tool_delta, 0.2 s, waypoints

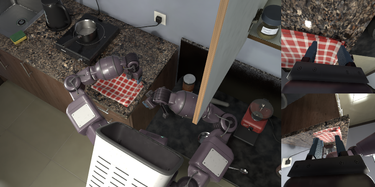R -19 1342 794, -39 85 36, -67 0 -74, 40. L -105 1428 1006, 0 100 1, 85 0 -53, 60. Camera 2383, -4 85 53, 100 5 0

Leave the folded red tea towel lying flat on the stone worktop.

R500500500500500499500 L499512502
